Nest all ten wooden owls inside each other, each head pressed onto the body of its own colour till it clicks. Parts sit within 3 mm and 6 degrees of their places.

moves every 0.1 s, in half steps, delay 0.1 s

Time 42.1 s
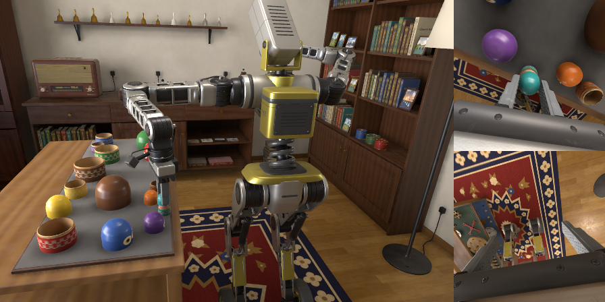C521 R566570629500600500598500519110e636526615 L458617445500600500457500590036e425553509

L502520499
L500516500
L499514503
hold
hold
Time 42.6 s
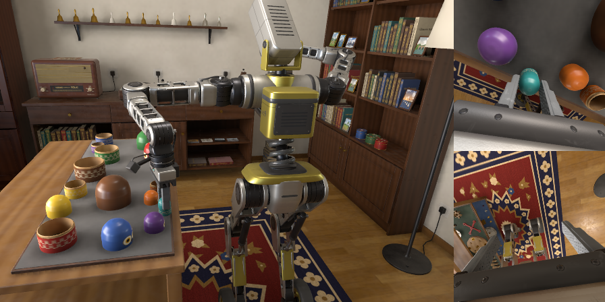C521 R566570630500600500598500519110e636526615 L458620445500600500457500590036e425554508

hold
hold
hold
L498506501500500500510
L498502501500500500505
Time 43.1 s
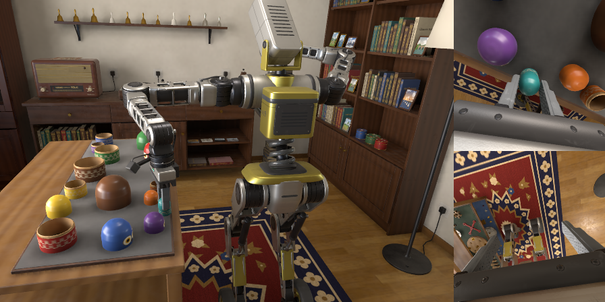C521 R566570630500600500598500519110e636526615 L458620445500600500457500590037e425554508

L498488501
L500474500
L500482500
L500494500500500500484
L500500500
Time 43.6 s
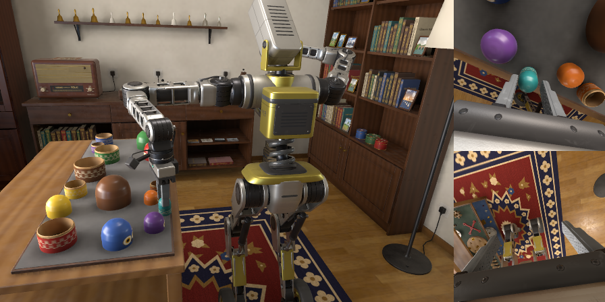C521 R566570630500600500598500519110e636526615 L458617445500600500457500590034e425553509

L500504500
L500508500
L500512500
L500518500
L500524500
hold
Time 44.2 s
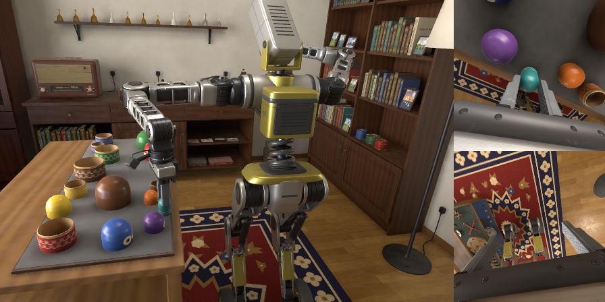C521 R566570630500600500598500519110e636526615 L458618445500600499457501590033e425553509

hold
L499522503
hold
L499522503502500499510
L499518503502500499507
L499508498
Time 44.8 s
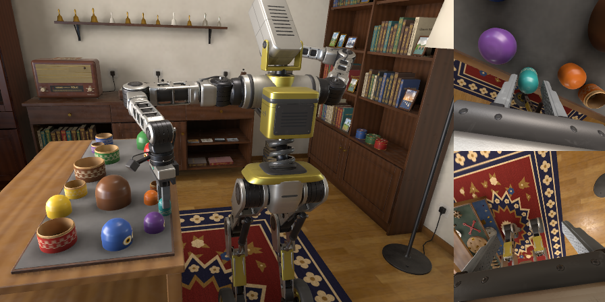C521 R566570629500600500598500519110e636527615 L458620445500600500457500590043e425553509

hold
L500500500500500500489
hold
hold
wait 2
L499482503
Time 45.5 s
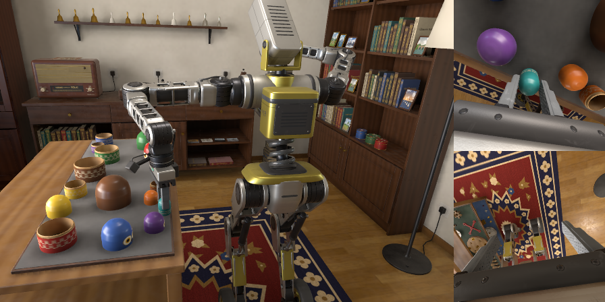C521 R566570630500600500598500519110e636526615 L458620445500600500457500590036e425553509

L497464508
L494454517
L489452528
L484456541
L480462553
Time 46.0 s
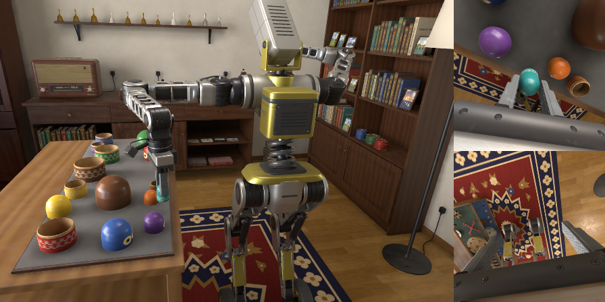C521 R566570629500600500598500519110e636526615 L456609450500600500457500590036e424552514

L475470568
L471478575
L470488576
L472498571e502498583
L478512560
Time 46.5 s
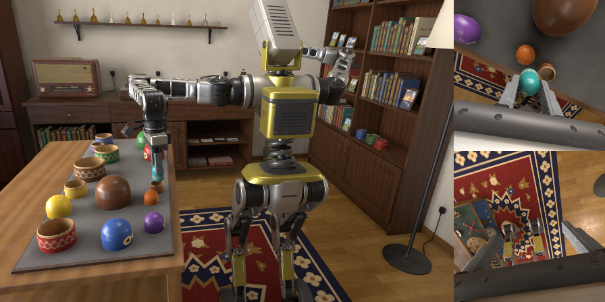C521 R566570630500600500598500519110e636526615 L448603469500600500457500590036e421549534

L483524545
L489532528
L494532513
L497520503
hold
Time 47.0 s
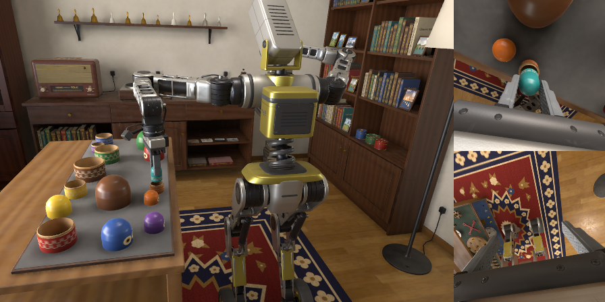C521 R566570629500600500598500519110e636526615 L445610478500600500457500590036e423548547

hold
hold
L500506500
L501516497
L501520497
L500522500
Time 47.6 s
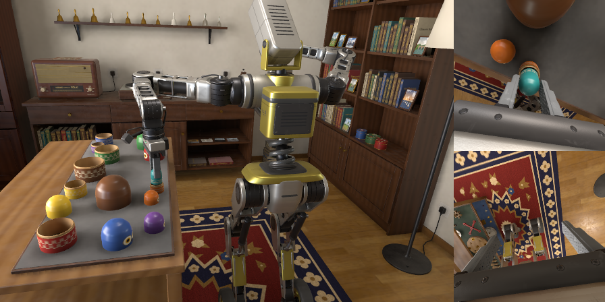C521 R566570630500600500598500519110e636526615 L445613478500600500457500590036e423548546

L498522501
L500522500
L500518500
L500514500498498501500
L500508500
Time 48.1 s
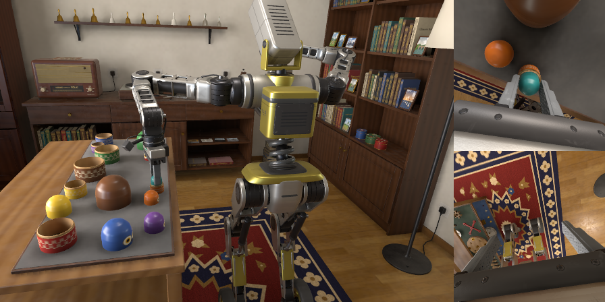C521 R566570629500600500598500519110e636526615 L445618478500600500457500590036e423548545

L500502500500500500500
hold
hold
L500500500500500500511
hold
hold
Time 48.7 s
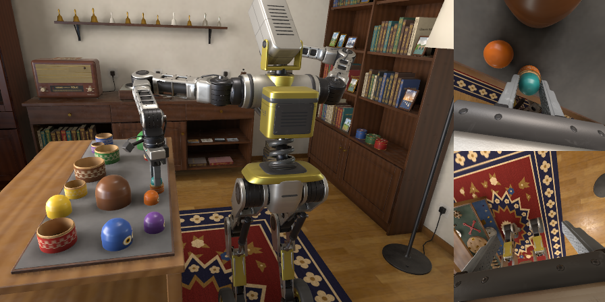C521 R566570629500600500598500519110e636526615 L445619478500600500456500590047e423548545

hold
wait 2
L502484499500500500514
L501468497
L499462492500496500500
L499464486500494500500
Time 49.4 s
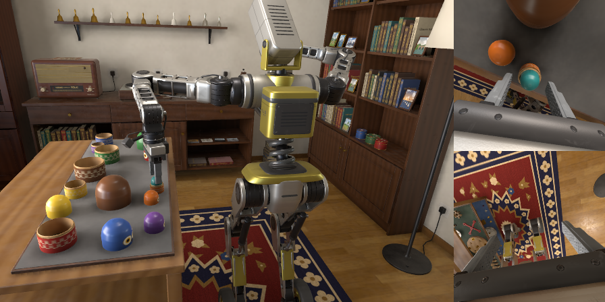C521 R566570630500600500598500519110e636526615 L445614477500600500456500590061e423548545

L500474478500492500500
L499484475500488500500
L499496470500486500500
L498504468500486500500
L497512460500482500500
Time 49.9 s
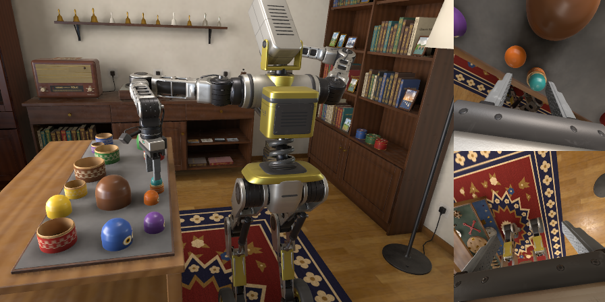C521 R566570630500600500598500519110e636526615 L445609470500600500447500585061e422549540

L499520453500480500500
L500522461500484500500
L499520475500488500500
L499512486
hold
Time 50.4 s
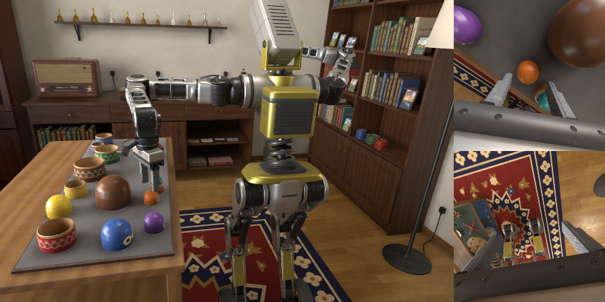C521 R566570629500600500598500519110e636526615 L444614461500600500435500576061e421550530

hold
hold
L501516502
L503532501
L502536499
L500534500
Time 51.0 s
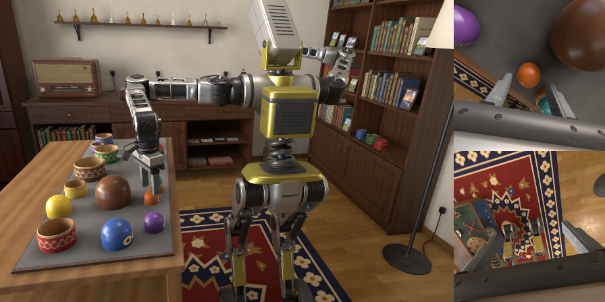C521 R566570630500600500598500519110e636526615 L445618461500600500435500576061e421550528

L500526500
L500518500
hold
L500502500
hold
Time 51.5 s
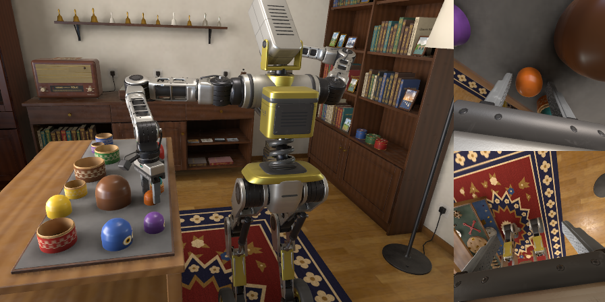C521 R566570629500600500598500519110e636526615 L445624461500600500435500576061e421550527

L500500500500498500472
hold
hold
hold
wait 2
L500482500
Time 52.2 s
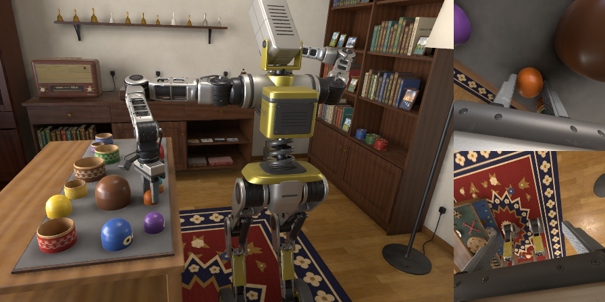C521 R566570629500600500598500519110e636526615 L445624461500600500434500576045e421550527

L500462500
L500444500
L500436500
L500444504
L502456512
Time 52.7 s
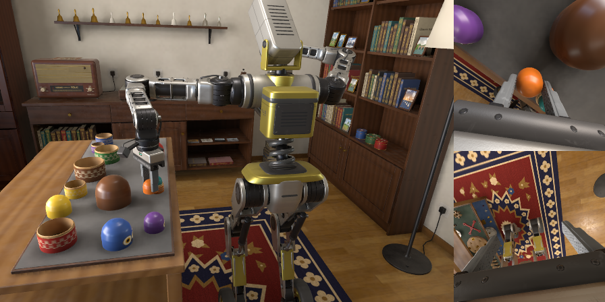C521 R566570629500600500598500519110e636526615 L445613461500600500434500575045e421550529

L501470525
L502482538
L503496552
L502508561e505502562
L501516553
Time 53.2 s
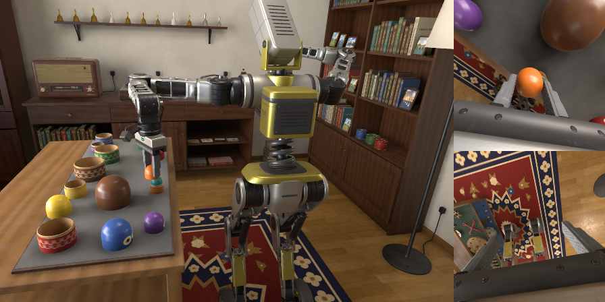C521 R566570629500600500598500519110e636526615 L445606469500600500434500576045e422549538

L501516536
L501510519
hold
hold
hold
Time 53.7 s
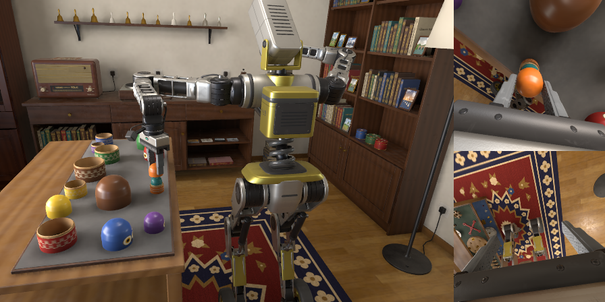C521 R566570629500600500598500519110e636526615 L445609478500600500434500576045e423549547

L500516500
L499530498
L499532498
L500530500
L500524500
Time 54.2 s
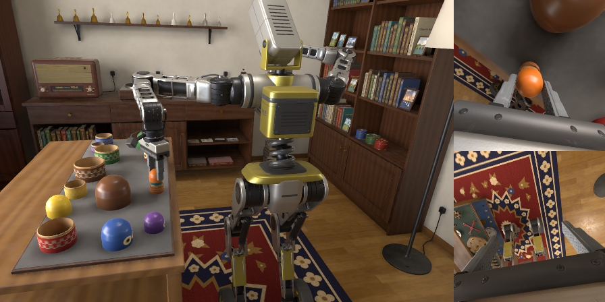C521 R566570629500600500598500519110e636526615 L445615478500600500434500576045e423549546

L500518500
L500514500
L500512500
L500512500
hold
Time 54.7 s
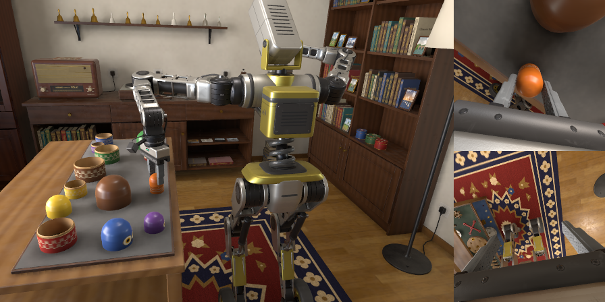C521 R566570630500600500598500519110e636526615 L445618478500600500434500576045e423549545

hold
L501506502500500500510
L501502502500500500505
L501492502
L500478500
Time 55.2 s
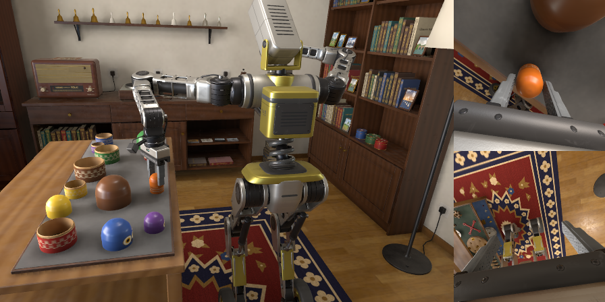C521 R566570629500600500598500519110e636526615 L445618478500600500434500576050e423549545

L500482500
L500494500500500500483
hold
L499504498
L499510498
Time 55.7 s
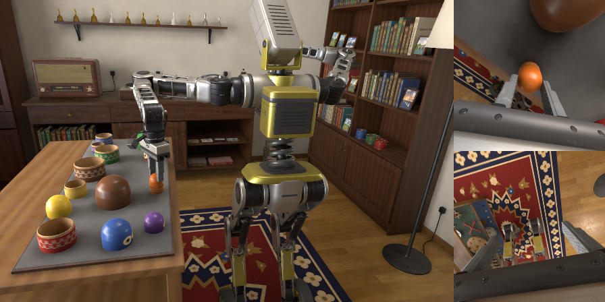C521 R566570630500600500598500519110e636526615 L445615478500600500434500576041e423549546

L500514500502500499491
L498520501
L498524501
L498524501
hold
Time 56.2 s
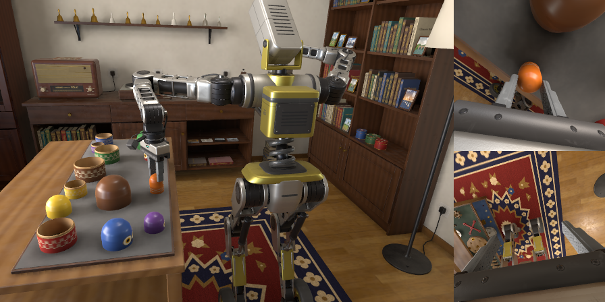C521 R567570630500600500598500519110e636526615 L445615478500600500435500576041e423549545

hold
L498520501500500500510
L498518501500500500509
L500508500
L503500501
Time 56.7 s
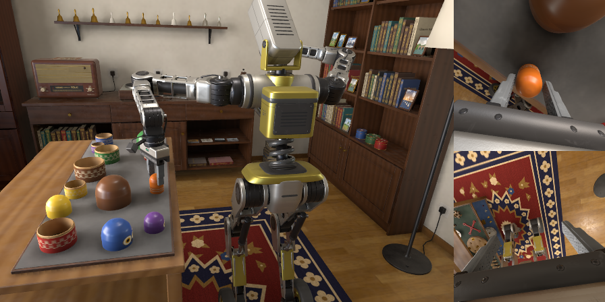C521 R566570629500600500598500519110e636526615 L445618478500600500435500576050e423549545

L500502500500500500483
hold
L500500500
hold
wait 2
L489486511
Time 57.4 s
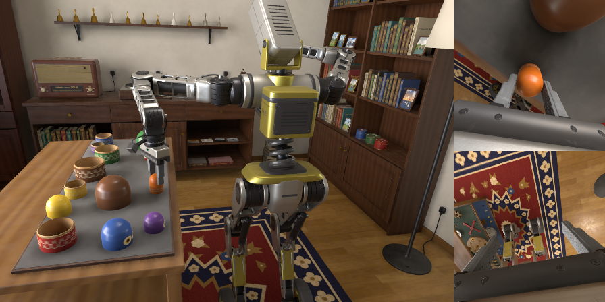C521 R566570629500600500598500519110e636526615 L445618478500600500435500576045e423549545

L475472525
L457468545
L438472563
L428476573
L425478577
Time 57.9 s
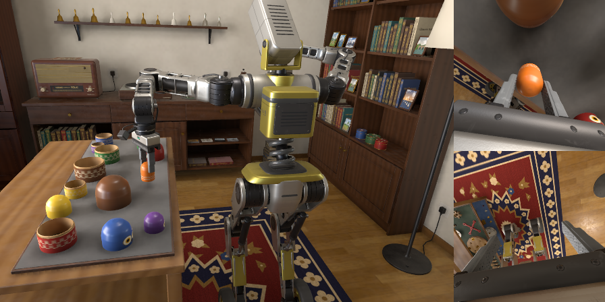C521 R566570629500600500598500519110e636526615 L434611489500600500435500576045e427547559

L425480577
L425480578e540502564
L425478578
L425480577
L425480577
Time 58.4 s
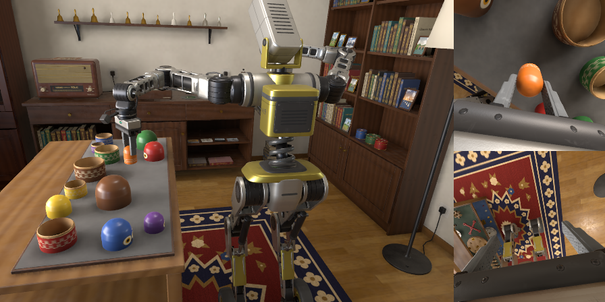C521 R566570629500600500598500519110e636525615 L413605511500600500435500576045e438546578

L425478577
L425478577
L425478577
L425480577
L425480577
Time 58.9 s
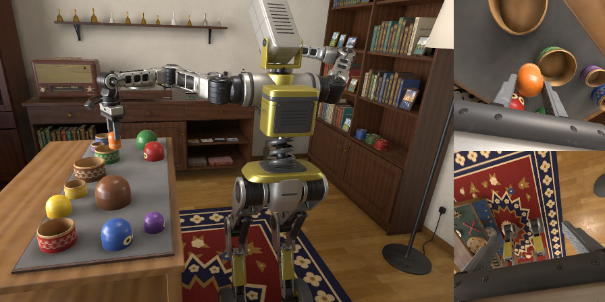C521 R566570629500600500598500519110e636525616 L392599533500600500435501576045e443545584

L425482577
L425486577
L424496575
L429508571
L440528562
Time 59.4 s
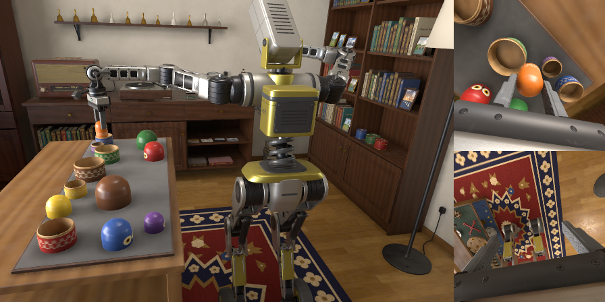C521 R566570630500600500598500519110e636525615 L372596554501600499435501576045e440545580

L452542549
L468548528
L485544510
L494526502
hold
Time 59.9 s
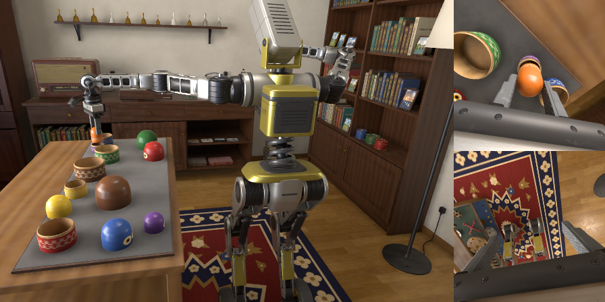C521 R566570629500600500598500519110e636525615 L363607563500600500435501576045e435550574

hold
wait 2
L501508497
L501516497
L500518500
L500518500
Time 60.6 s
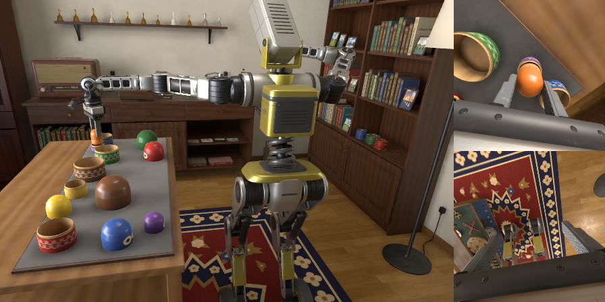C521 R566570629500600500598500519110e636525615 L363609563500600500435500576045e434552574

L500520500
L500522500
L500522500
L500520500
L500516500
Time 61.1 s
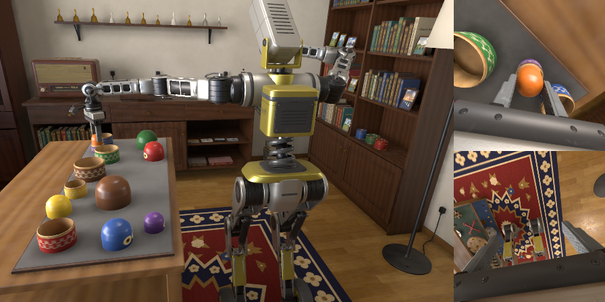C521 R566570629500600500598500519110e636525615 L363614563500600500435500576045e434555573

L500512500
L500506500
hold
hold
L500502500500500500511
hold
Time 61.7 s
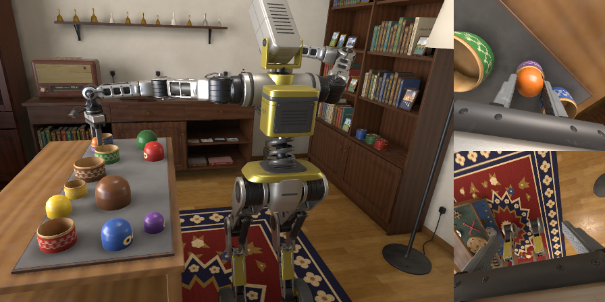C521 R566570629500600500598500519110e636525616 L363617563500600500435500576045e434556573

L500500500
hold
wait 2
L503480497500500500514
L508458488
L523448465
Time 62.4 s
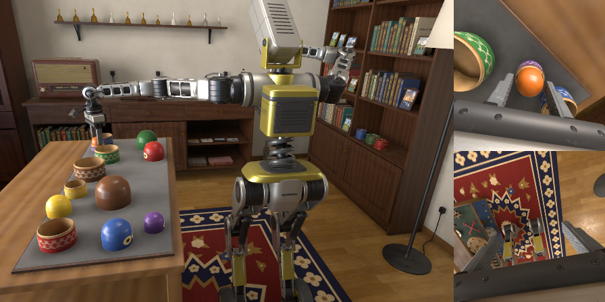C521 R566570629500600500598500519110e636525615 L363616563500600500435500576064e435556574

L538450442e519470527
L551464427e518476525
L557480416e515490518
L560492410e508498510
L560498410e500500500
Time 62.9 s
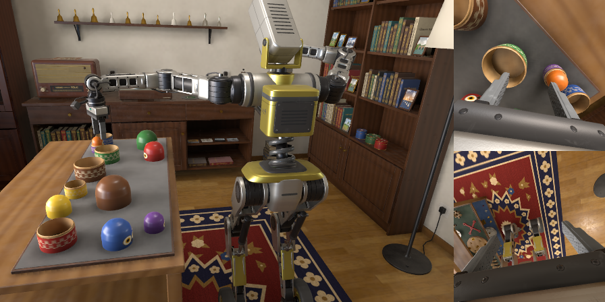C521 R566570630500600500598500519110e636525616 L374604546499600500435499576070e439550579

L560500410e496500495
L559500408e491500488
L559500408e484502481
L560498410e482502477
L560498410e477500468
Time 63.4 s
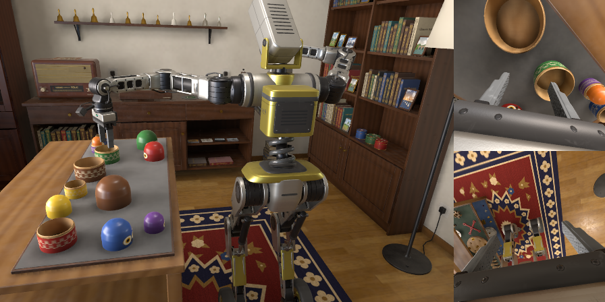C521 R566570629500600500598500519110e636525615 L390604522499600500435499576070e437549577

L560500410e475498463
L560500412
L560498412
L560498410
L560500410
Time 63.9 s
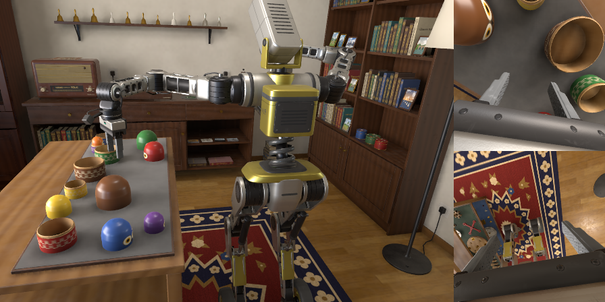C521 R566570629500600500598500519110e636525616 L407603497499600500435499576070e430549566

L560500412
L560498412
L558498411
L558498411
L560498412
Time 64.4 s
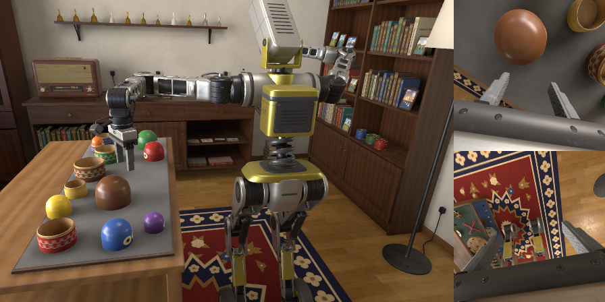C521 R566570630500600500598500519110e636525616 L424603472499600500435499576070e423549544

L560498412
L558498411
L558500411
L560502412
L558506413
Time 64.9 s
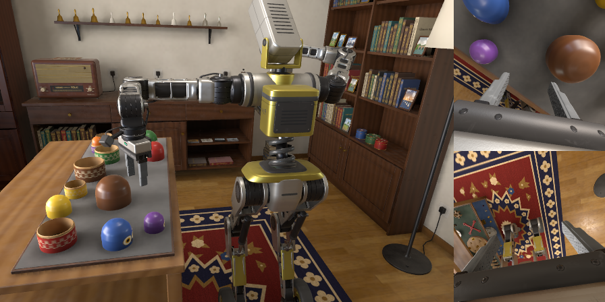C521 R566570629500600500598500519110e636525616 L440603447500600501435499576070e423550517

L554520419
L547534428
L531540454
L515538477
L504524494
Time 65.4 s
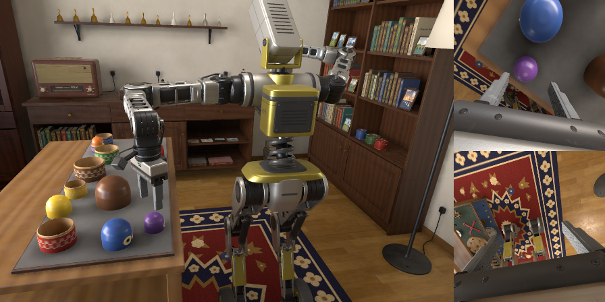C521 R566570629500600500598500519110e636525616 L454609427500600501435499576070e430552496

L500508500
hold
hold
L500518500
L502536499
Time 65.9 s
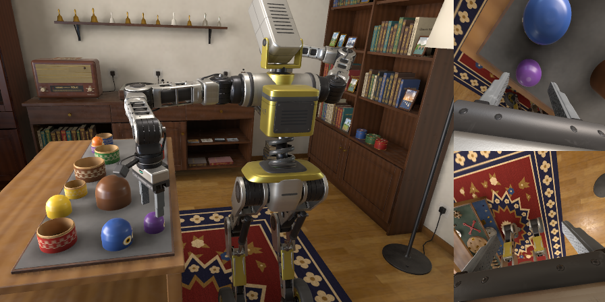C521 R566570629500600500598500519110e636525616 L454613426500600500435500576070e431552495

L502542499
L500538500
L500530500
L500520500
L500510500
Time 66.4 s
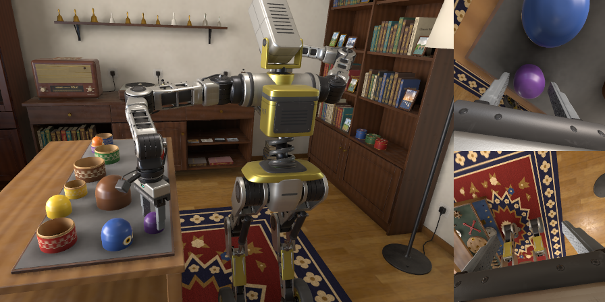C521 R566570629500600500598500519110e636525616 L455623426500600500435500576070e432555494

hold
L500500500
L500500500500500500473
hold
hold
hold
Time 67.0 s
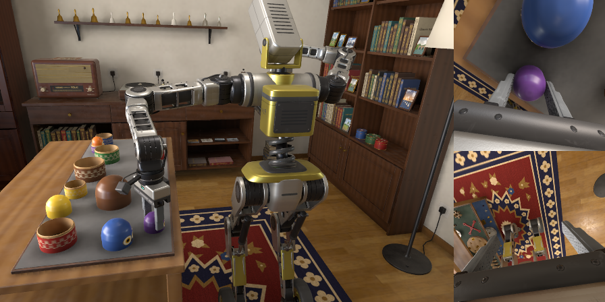C521 R566570629500600500598500519110e636525616 L455623426500600500435500576054e432555494

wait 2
L499478503
L497454510
L489436528
L482428548
L471436569
